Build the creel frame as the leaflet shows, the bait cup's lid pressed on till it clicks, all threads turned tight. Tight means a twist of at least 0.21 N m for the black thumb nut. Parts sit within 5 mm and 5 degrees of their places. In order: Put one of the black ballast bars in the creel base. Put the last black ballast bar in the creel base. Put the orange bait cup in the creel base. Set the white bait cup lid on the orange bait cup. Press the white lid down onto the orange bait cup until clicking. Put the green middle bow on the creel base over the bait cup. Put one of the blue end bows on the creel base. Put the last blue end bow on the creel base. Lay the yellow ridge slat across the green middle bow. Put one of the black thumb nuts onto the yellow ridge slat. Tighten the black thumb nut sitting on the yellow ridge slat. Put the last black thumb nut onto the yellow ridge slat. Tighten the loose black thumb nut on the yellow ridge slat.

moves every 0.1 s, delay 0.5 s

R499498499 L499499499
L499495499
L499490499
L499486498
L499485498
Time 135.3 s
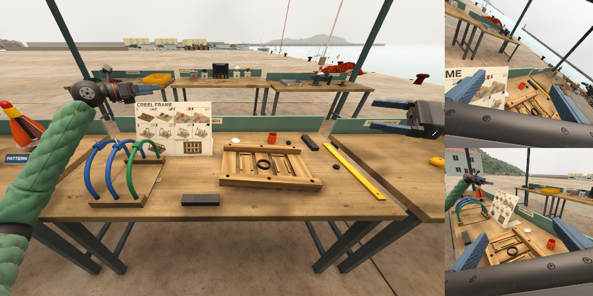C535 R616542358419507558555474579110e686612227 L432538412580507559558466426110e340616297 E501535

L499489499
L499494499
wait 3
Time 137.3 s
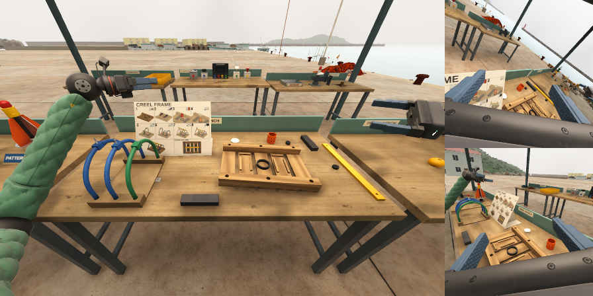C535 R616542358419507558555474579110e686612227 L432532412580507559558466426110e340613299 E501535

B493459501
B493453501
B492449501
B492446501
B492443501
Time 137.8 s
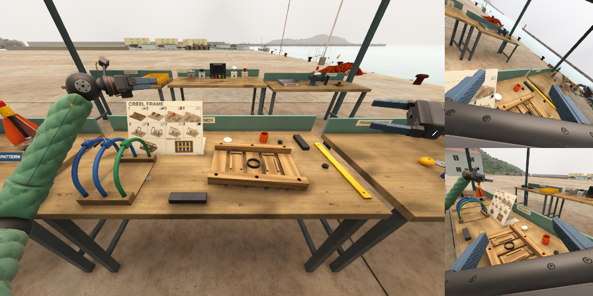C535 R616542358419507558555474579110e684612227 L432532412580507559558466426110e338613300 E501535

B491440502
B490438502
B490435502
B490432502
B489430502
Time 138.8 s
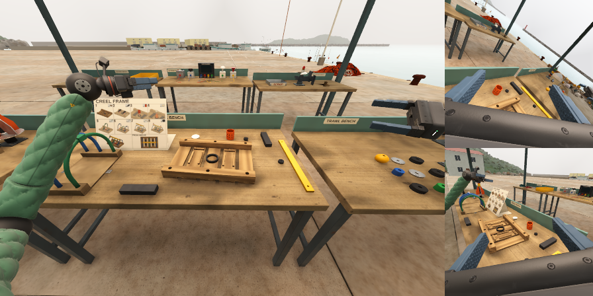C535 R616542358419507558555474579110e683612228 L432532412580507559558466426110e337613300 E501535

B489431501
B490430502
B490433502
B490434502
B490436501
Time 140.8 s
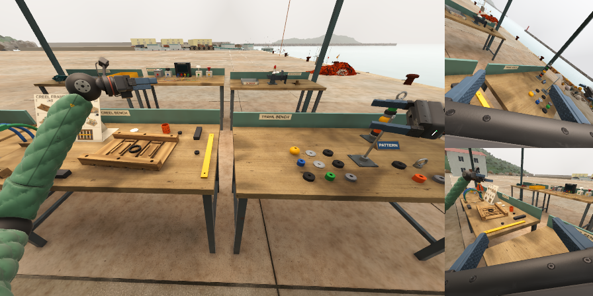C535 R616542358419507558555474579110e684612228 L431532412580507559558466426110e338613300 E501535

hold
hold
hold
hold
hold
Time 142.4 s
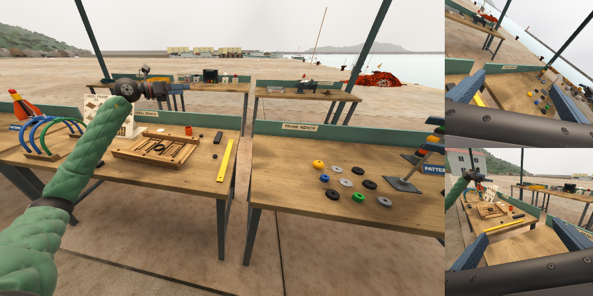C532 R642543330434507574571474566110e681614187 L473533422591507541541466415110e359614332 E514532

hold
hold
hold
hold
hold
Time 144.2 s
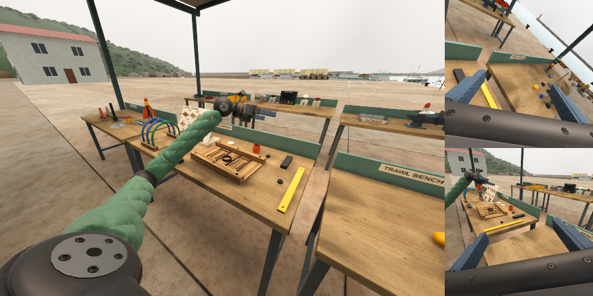C526 R671546266468507594591474533110e651616120 L557544419597524505514462409110e411610382 E537526

L482538525494484518500e490472504
L475539528494481518500e489470503
L467539531494479517500e486471501
L460538533495477517500e486472500
L452537536496475517500e487472499
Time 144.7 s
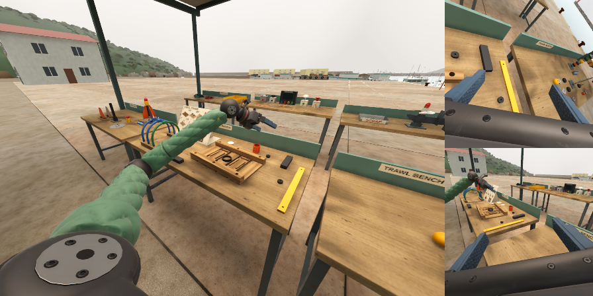C526 R671546266468507594591474533110e651616120 L557561426585550515539458418110e406597385 E537526

L446534536498473515500e485472497
L437532536499471514500e481474494
L430529535500471514500e482477493
L427526532501471512500e482479492
L424524530503470511500e482481491
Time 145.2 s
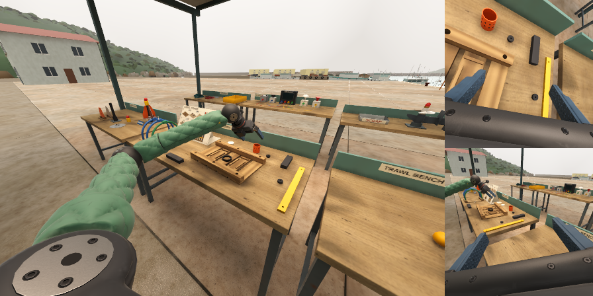C526 R671545266468507594591474533110e652616120 L543582442557575535576469443110e398581385 E537526

L422521527504471510500e482485490
L422517523505472510500e483486490
L421515519506472509500e484488490
L424512514507473508500e484490490
L424511510507474507500e483491489
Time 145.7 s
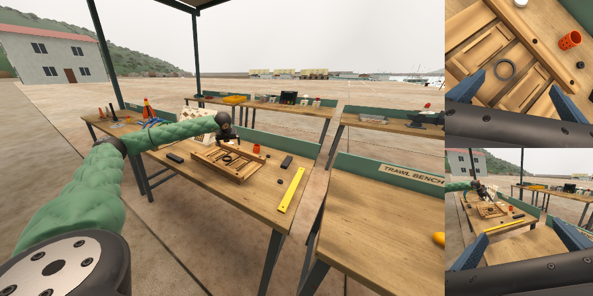C526 R671545266468507594591474533110e652616120 L509598460515584553599489490110e387568381 E537526

L429510506507477506500e484495489
L434508504508479506500e486495490
Re502497501 L439508502508481506500e488496490
L446507499507483505500e489498492
Re503498501 L452506497507485504500e491499492
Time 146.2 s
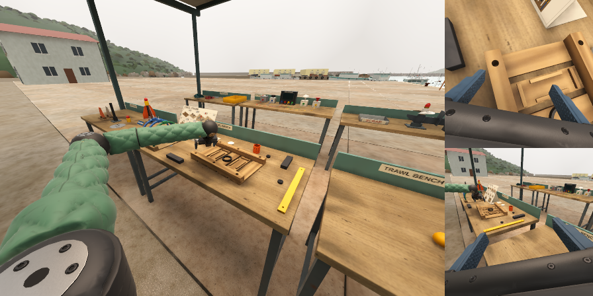C526 R671546266468507594591474533110e652616120 L469608470474577558592502538110e376560374 E537526

L459504496506487504500e493499493
L465503496505489503500e495500494
L473502496504492503500e497501497
L480502497504494502500e499500499
L487501497502496501500e499500500
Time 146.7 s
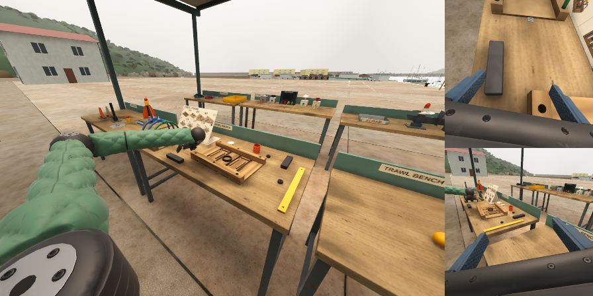C526 R671546266468507594591474533110e652616120 L437613472448566554573503568110e367558367 E537526

L493499498e502500502
Le503500503
L500498499
hold
hold
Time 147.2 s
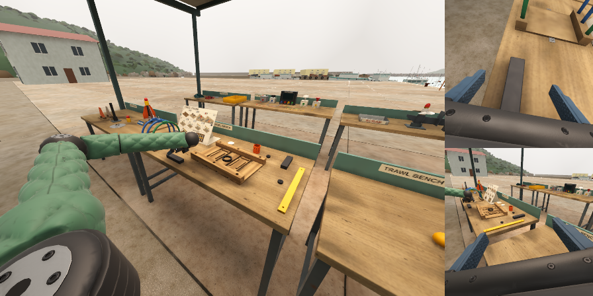C526 R671546266468507594591474533110e652616120 L423615470437559550562500579110e363559363 E537526

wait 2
L502498498
hold
L501497499
hold
L500498499
L500499499501500500460
L498505501501500501460
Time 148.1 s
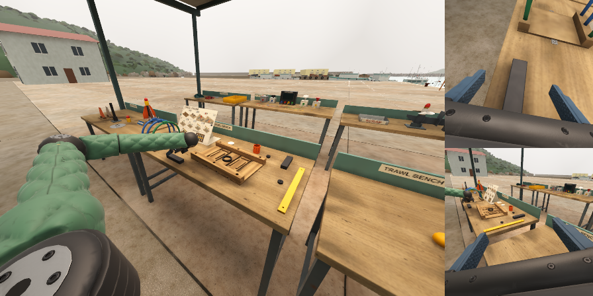C526 R671546266468507594591474533110e652616120 L422615470436559549561500579110e362559363 E537526

L494512503501499501460
L492521505500499500469
L490525506
L491522506
L494515504
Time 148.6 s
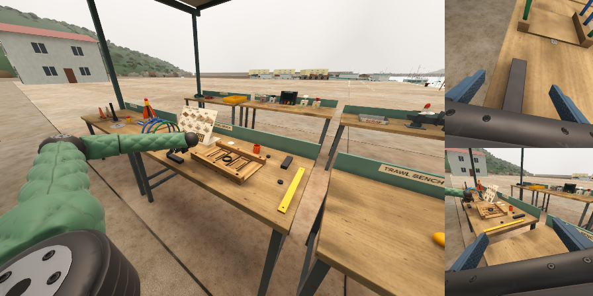C526 R671546266468507594591474533110e652616120 L422615470436559549561500579110e362559363 E537526

L497507501
L498505500
hold
hold
L500498499500500500460
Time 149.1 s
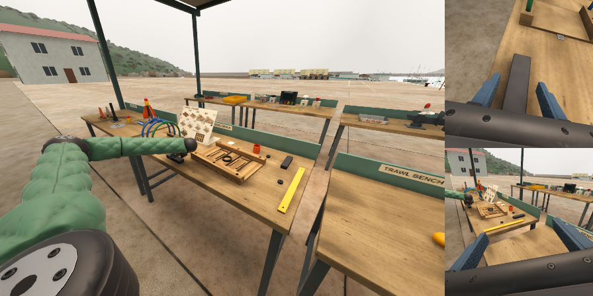C526 R671546266468507594591474533110e652616120 L418626473435559549560500580062e364560364 E537526

L499498499500500500460
L499498499500500500460
L500498499501500500460
hold
hold
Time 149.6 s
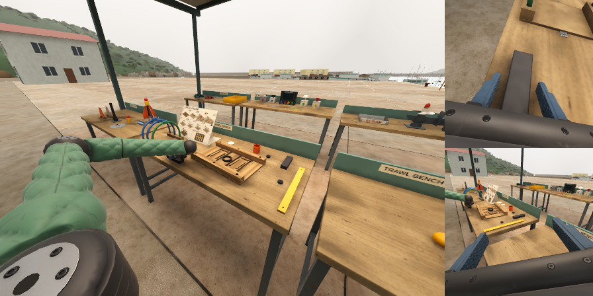C526 R671546266468507594591474533110e652616120 L417629474435559549560500580062e364560364 E537526

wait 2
L500488499
L502478499500501500500
L510468501500507500500
L521463502501513501500
L529465504502517501500
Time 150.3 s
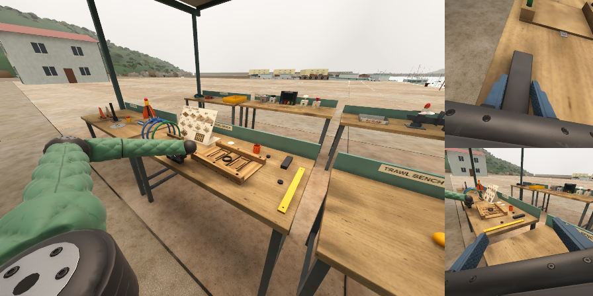C526 R671546266468507594591474533110e652616120 L417629474435559549560500580040e364560364 E537526

L532470505501518501500
L532477505500519500500
L532481505500520500500
L531485505501519501500
L531489504501519501500
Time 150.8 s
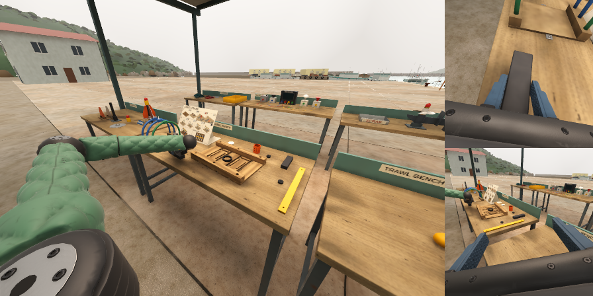C527 R671546266468507594591474533110e652616119 L423618474442559556570500572040e362560362 E537526

L532493504501519500500
L532495504501519500500
Re503497501 L532495504501519500500e504497504
L533495503501520500500e505497504
L533495503501520500500e505498504
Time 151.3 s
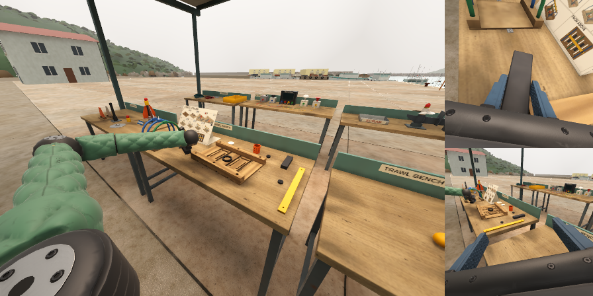C527 R671546266468507594591474533110e652616119 L439610478464559572589500545040e360559360 E537526

L532496502501520501500e506499505
L532496502501519501500e507499507
L532495502501520500500e508499507
L532495502501519500500e509498508
L532495502501520500500e510498509
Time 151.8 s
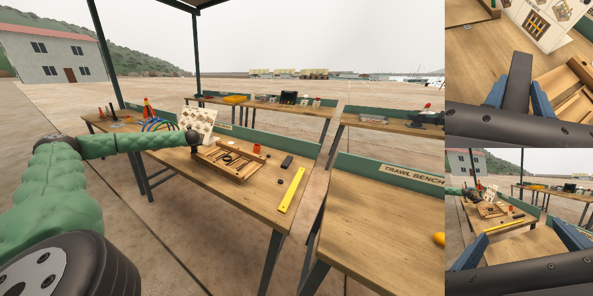C527 R671545266468507594591474533110e652616119 L455609481491559581599500512040e360558360 E537526

L533495501500520500500e513497511
L531495501500519500500e513496511
L532495501501519499500
L531498501501519499500
L530503501501519500500
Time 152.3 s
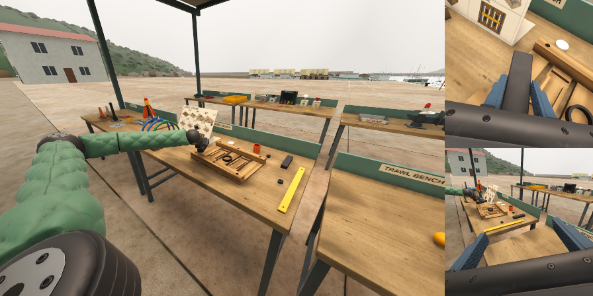C527 R671545266468507594591474533110e652616119 L472609483518558579597501477040e362557362 E537526

L528510500501518500500
L519516499501512500500
L508518499
L502511498500501499500
hold
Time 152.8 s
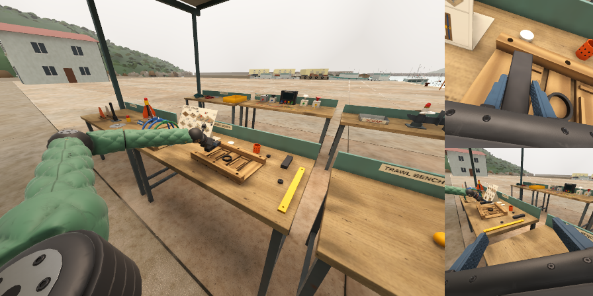C527 R671545266468507594591474533110e652616119 L488610484544559568584500445040e367556366 E537526

hold
L500495498501500500500
L500495499
L500496499500500499500
L499499499495501495500
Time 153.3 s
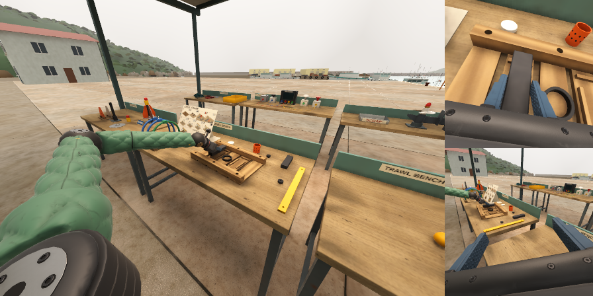C527 R671545266468507594591474533110e652616119 L494619484554559561575500434040e372556370 E537526

L499503499491501493500
L498503499493500494500
L499502499e507498505
L499499500
L500497501
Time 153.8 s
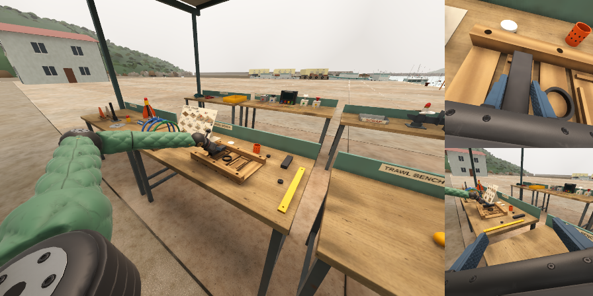C527 R671545266468507594591474533110e652616119 L495619485554559560575499434040e372556370 E537526

L500499499505500502500
L501501498509500504500
L501503497509500504500
L501503496506500503500
L500500496
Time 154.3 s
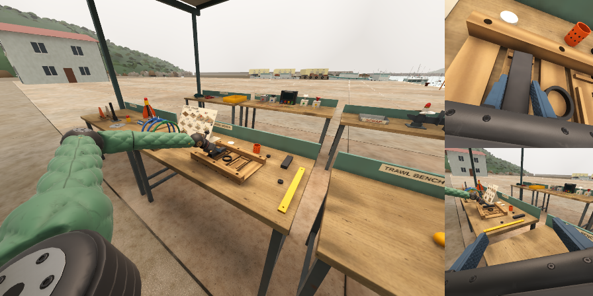C527 R671545266468507594591474533110e652616119 L494623485558560555574489434040e373556371 E537526

hold
L499497498
hold
L500499499501500500514
hold
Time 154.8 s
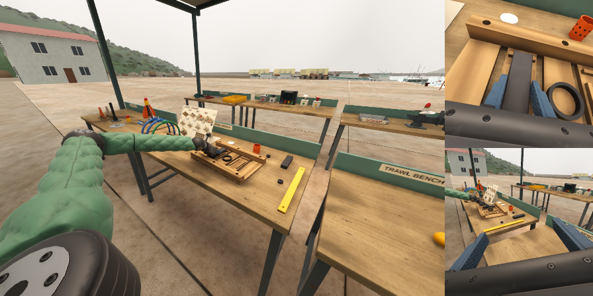C527 R671546266468507594591474533110e652616119 L495625485554558561574501433040e373557371 E537526

hold
L500500499500500500500
hold
hold
hold
L499486499
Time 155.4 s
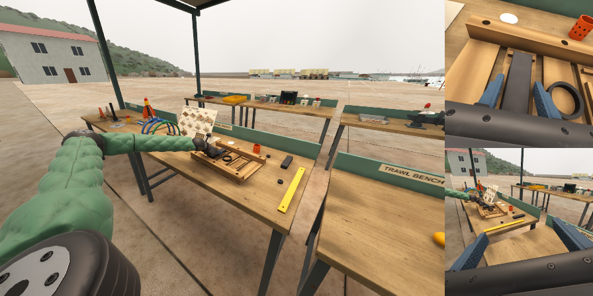C526 R671546266468507594591474533110e652616119 L495625485555557561574501433054e373557372 E537526

L502475498
L516471494
L532475490500499500500e518492513
L545482488e526493519
L551489486500499500508e532495522
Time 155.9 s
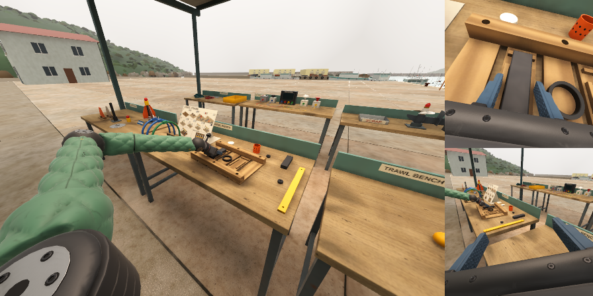C526 R671546266468507594591474533110e652616119 L495625485554557561574501433054e373557372 E537526

L553495485500499500500e535498523
L553495485e537499523
L552495484501498500500e538499522
L554495484e541498522
L554497484500499499500e542500521
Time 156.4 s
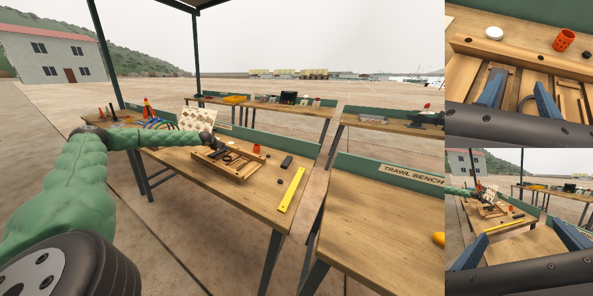C526 R671546266468507594591474533110e652616120 L508614481554557562575501434054e377555375 E537526

L554496485500499499500e543501520
L553498485e545502519
L553498485500499500500e547501518
L553498485500498500500e549504517
L552498485e550503515
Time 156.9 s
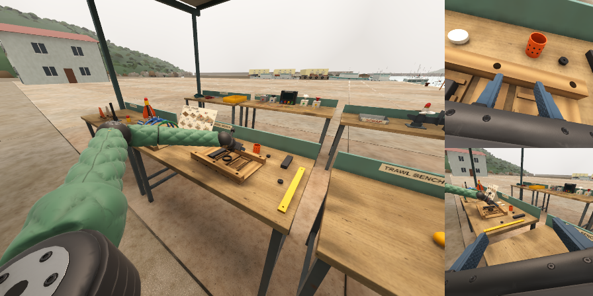C526 R671545266468507594591474533110e652616119 L536612474552557563577501436059e393553385 E537526

L552500485e550502513
L551500486501499500500e552503512
L552499485501498500500e554504510
L552500485e554506508
L551505485500499499500e555509506
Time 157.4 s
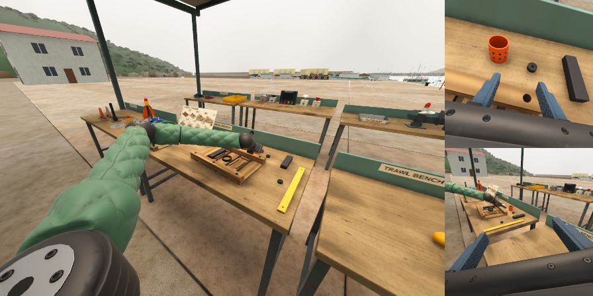C526 R671546266468507594591474533110e651616119 L563613467551557564578500438062e414554394 E537526

L548501488500499499500e553506504
L540502488e547504502
L527501491500499500500
L512500496
hold
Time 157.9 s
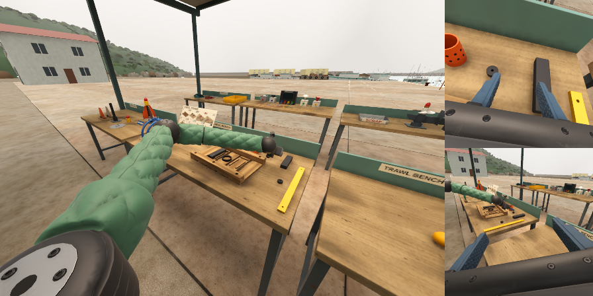C526 R671546266468507594591474533110e651616119 L590614459550557566579501439062e439555399 E537526

hold
L499499499
hold
hold
L498499500
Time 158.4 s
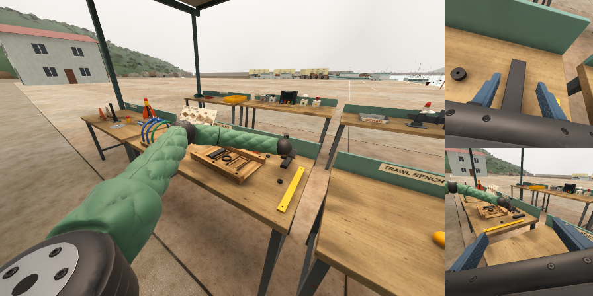C526 R670546266468507594591474533110e651616119 L606615455549557566580501440062e456556400 E537526

L497499500
hold
hold
L499499500
hold
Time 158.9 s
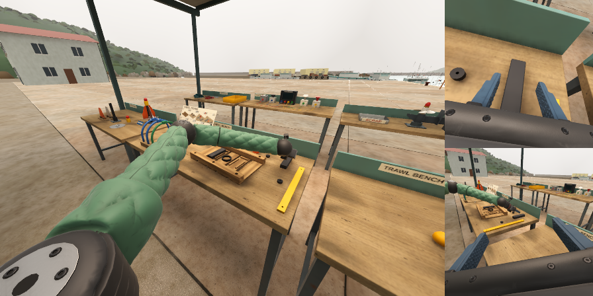C526 R670546266468507594591474533110e651616119 L606615455549557566580501440062e456556400 E537526

L500503502
L502510505
L504518508
L506524510e517514499
L506524509
L504518506
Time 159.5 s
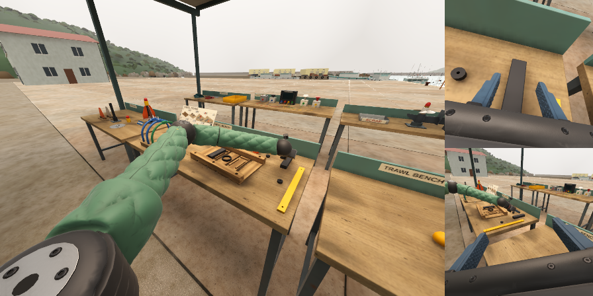C526 R670546266468507594591474533110e651616119 L606615455549557566580501440062e456556400 E537526

L502511504
L500505502500500499500
L499502501
L499500501
hold
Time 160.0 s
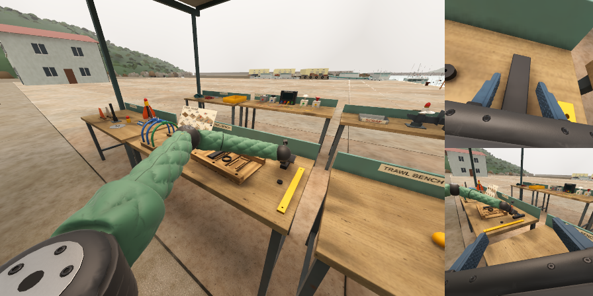C526 R670547266468507594591474533110e650616119 L609627460549557566580501440062e460562400 E537526

hold
L499498499500500500460
L498498499500500500460
L498498500500500500460
L498499500500500500460
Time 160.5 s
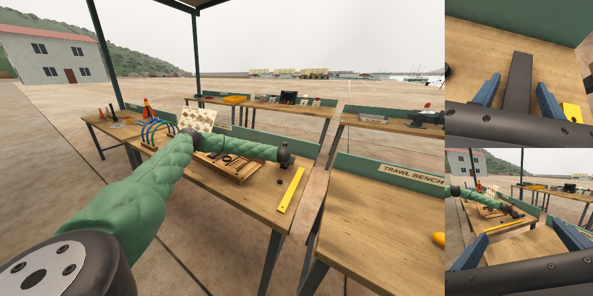C526 R670546266468507594591474533110e650616119 L609630461549556566580500440062e462565400 E537526

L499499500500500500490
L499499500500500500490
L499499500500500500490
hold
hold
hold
